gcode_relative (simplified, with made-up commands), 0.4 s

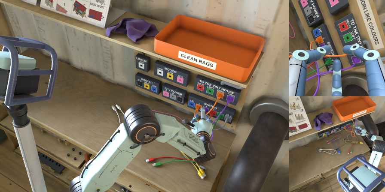R 563 -210 280, 90 39 -18, 43 -74 52, 29, tips 0 -23 147, 20 11 147, -19 11 147. Base. Camera -358 -457 1298, 61 37 -70, 52 -86 0

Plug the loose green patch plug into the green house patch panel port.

G91 G1 X-41.9 Y17.6 Z-29.9 A-5.1 B3.8 C22.4 S29.3
